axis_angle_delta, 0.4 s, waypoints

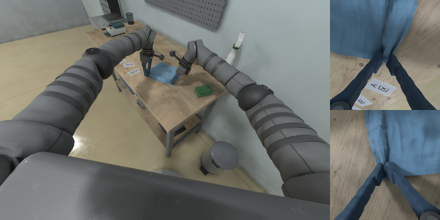R 678 56 917, 11 39 -91, 97 -26 0, 1. L 732 246 915, 4 14 -99, -97 26 0, 7. Camera 91 12 1416, 57 9 -82, 16 -99 0

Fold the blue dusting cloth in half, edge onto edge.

right position: 0.0 0.0 -0.4; rotation: -0.38 0.83 -0.41 0.3; gripper: 0.0
left position: 0.1 0.0 0.0; rotation: 0.91 0.37 -0.17 0.1; gripper: 0.8
